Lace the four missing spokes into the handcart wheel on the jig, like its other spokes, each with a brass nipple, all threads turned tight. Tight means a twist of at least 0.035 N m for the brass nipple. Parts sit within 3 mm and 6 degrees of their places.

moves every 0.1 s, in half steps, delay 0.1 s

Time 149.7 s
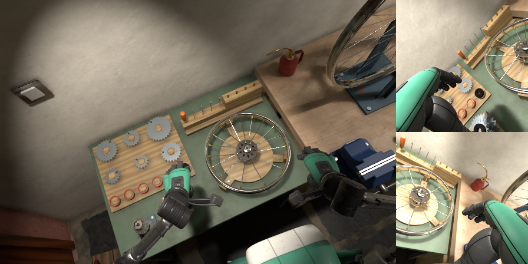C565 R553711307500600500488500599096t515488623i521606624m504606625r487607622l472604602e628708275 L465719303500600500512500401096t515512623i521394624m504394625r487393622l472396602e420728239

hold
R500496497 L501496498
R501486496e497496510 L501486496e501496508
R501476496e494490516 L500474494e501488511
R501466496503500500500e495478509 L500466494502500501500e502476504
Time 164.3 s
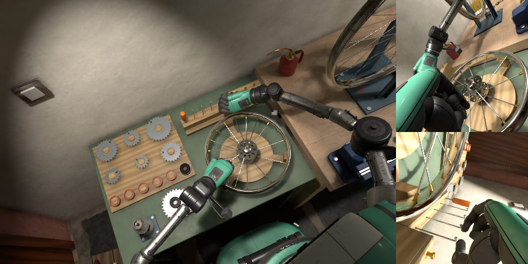C565 R495755396440550563428500431005t517532606i518562608m506543574r490540566l478539560e600705331 L497748320518596524443529423000t521456580i518452625m506457574r490460566l478462560e421711225

hold
hold
Lt500500508i499492502
Lt498507527i497473504
Lt496530542i497459503
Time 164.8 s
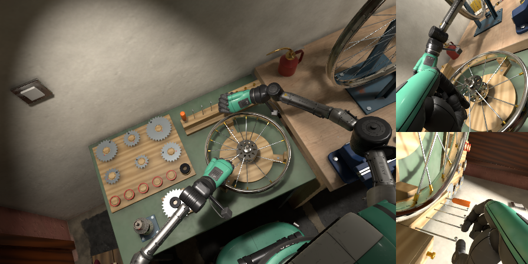C565 R495755396440550563428500431005t517532606i518562608m506543574r490540566l478539560e600705331 L497748320518596523443529423000t521456585i517449626m506457574r490460566l478462560e421710225

Lt495553534i499452498l501499499
Lt496548516
Lt498528501i500480495
Lt499511498
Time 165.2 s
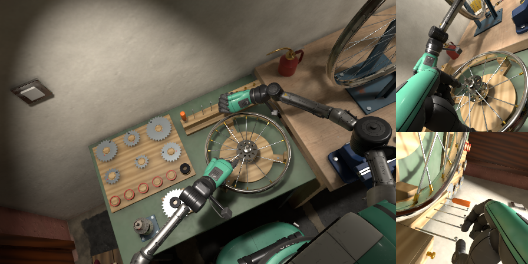C565 R495755397440550563428500431005t517532606i518562608m506543574r490540566l478539560e600705331 L497748320518596523443529423057t516501625i515402626m506457574r490460566l478461560e421710225

Lt500504499
Li500497499
hold
R499500502
R489510509
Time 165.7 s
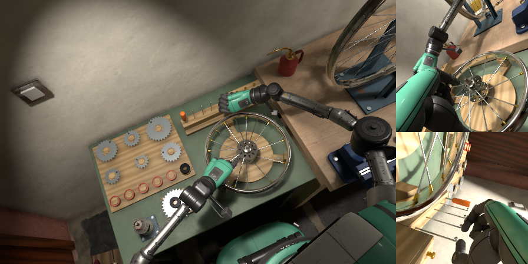C565 R495755397440550563428500431005t517532606i518562608m506543574r490540566l478539560e600705331 L497748320518596523443529423071t515512623i515395624m506457574r490460566l479461559e421711225

R480520517
R480522520
R483516517
R488512514
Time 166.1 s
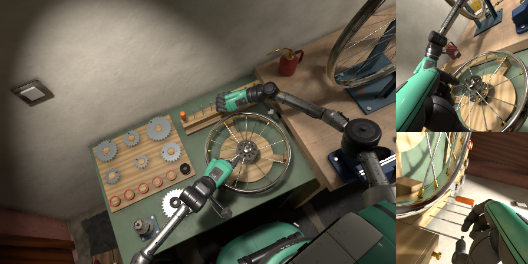C565 R492758400440550562428499431005t517532606i518562608m506543574r490540566l478539560e593708331 L497748320518596523443529423072t515512623i515394624m506457574r490460566l479461559e421711225

R492508509
R496504505
hold
hold
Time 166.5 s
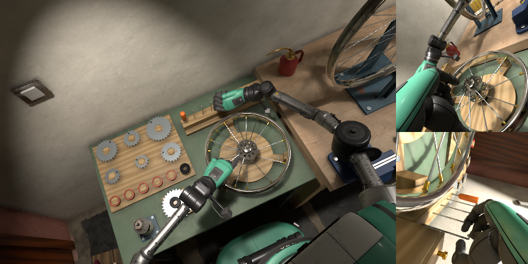C565 R490760402440550562428499431005t517532606i518562608m506543574r490540566l478539560e587710330 L497748320518596523443529423072t515512623i515394624m506457574r490460566l479461559e421710225

Rt500503500i500498500
Rt500505500i500495500
R500498500
Ri500495500
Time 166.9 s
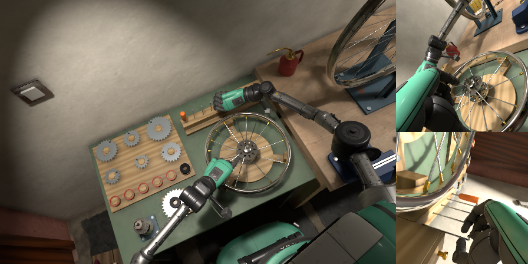C565 R490761402440550563428500431001t517536606i518559608m506543574r490540566l478539560e587710330 L497748320518596523443529423072t515512623i515394624m506457574r490460566l479461559e421710225

Ri500495500
Rt500501500i500495500
Rt500502500i500495500
Rt500502500i500497500
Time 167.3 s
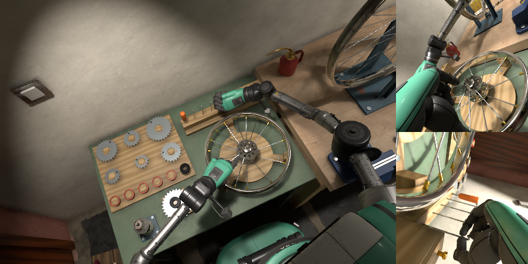C565 R490760402440550563428500431000t517538606i519554608m506543574r490540566l478539560e587709330 L497748320518596523443529423072t515512623i515394624m506457574r490460566l479461559e421710225

Rt500504500
Rt500501499i500498499
Rt501503497i501496497m500500498r500500498l501500498
Ri501495497m500500497r500500497
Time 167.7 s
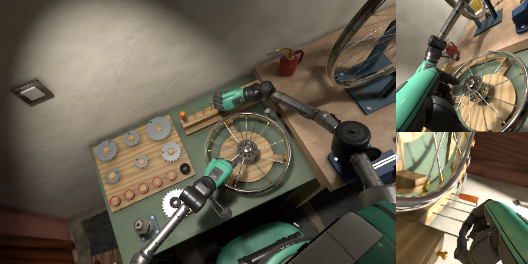C565 R489760402440550563428500431000t517539607i519553609m506543574r490540566l478539560e587709330 L497748320518596523443529423072t515512623i515394624m506457574r490460566l479461559e421710225

Rt501504497m500500497l501500497
R500498500m500500497r500500497
R500488500m500500497r500500497l500500498
R500476500m500500497r500500497l500500498
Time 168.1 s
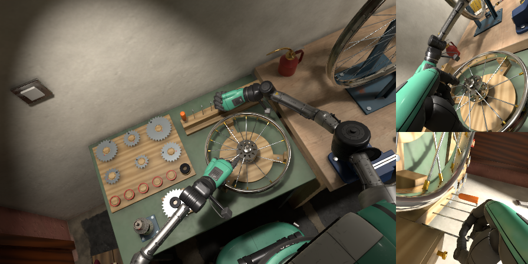C565 R489760402440550563428500431000t518538606i519552608m507543570r490540562l479539556e587709330 L497748320518596523443529423072t515512623i515394624m506457574r490460566l479461559e421710225

R500460500
R500450500m500500497r500501498l500501498
R500444500
R501448498
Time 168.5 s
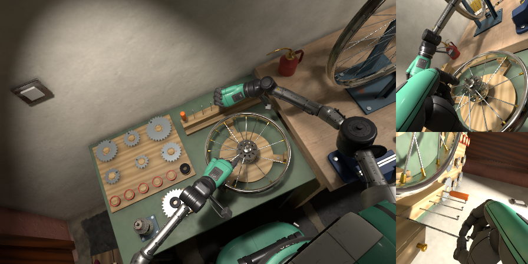C565 R490751402440550563428500431000t518538606i519552608m507544567r490540560l479540554e590705332 L497748320518596523443529423072t515512623i515394624m506457574r490460566l479461559e421710225

R501466498t500505498m500501498r500501498l500501498
R500488500
hold
L500500500
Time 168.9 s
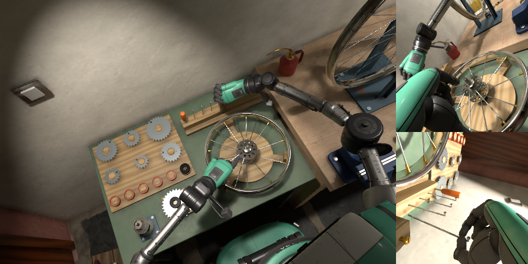C565 R490745402440550563428500431000t517538607i519552608m507544565r490541558l478541552e592701332 L497748320518596523443529423072t515512623i515394624m506457574r490460566l479461559e421710225

hold
hold
R503482497489494506500 L490486505505492488500t500499500i500501500
R507464492477488512500 L481470510508486475500t500490503i500510503m500500499r500500499l500500499
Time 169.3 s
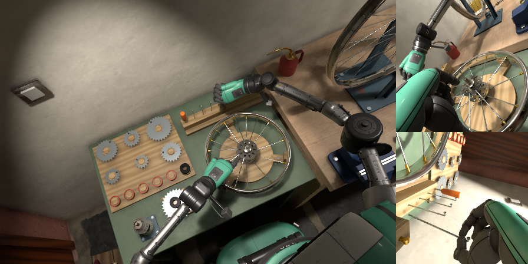C565 R489745402440550563428500431000t517538607i519552608m507545565r490541557l478541552e592701332 L497748320518596523443529423072t515512623i515394624m506457574r490460566l479461559e421711225

R507446485465482520500 L473454513513480461500t500499501i500502501m500499500l501500500
R508434478458478527500 L469444515517476449500t500495501i500503500
R510430469457474532500 L470438514523478443500t500492500i500506500m500500501l500500501
R511428462459472533500 L473434513525482443500t500489499i500509499
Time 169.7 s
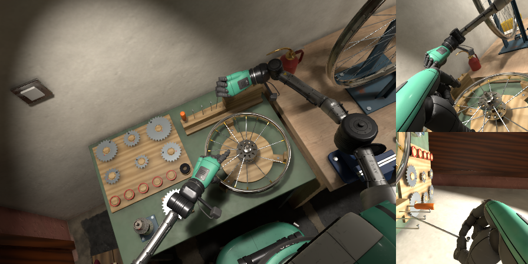C565 R491733397424553538441468426000t517538607i519552608m507545565r490541557l478541552e588701332 L492737324542582538469553421062t515506625i515403626m506456574r490460566l479461559e420708216

R509424455462470536500 L477432512529486445500t500490496e498474475
R509422447464468535500 L480432511533488446500t500491490e495476488
R508422438466464534500 L482430508537496448500t501488483i500504490r500500501
R508422433468462534500 L488430505542506451500t501490486i501511483
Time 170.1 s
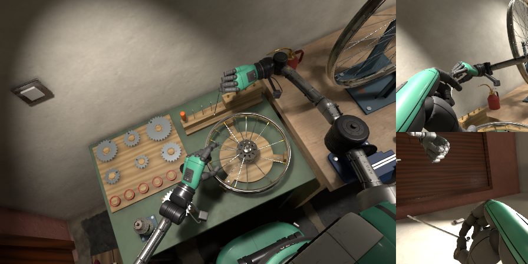C565 R492718387409540509466439428000t517538607i519552608m507545565r490541557l478541552e582702331 L488723327562554556499573431045t515493621i515411625m506456575r490460566l478461560e419704210

R504422427472460529500 L493428505548514460500t501489491i501511484
R503422423475460526500 L498430506551520468500t500489497i501510491
R503424420476460522500 L500432506552526479500t501489499i501510498
R503426420477462517500 L503434505554532489500t501491500i502511500
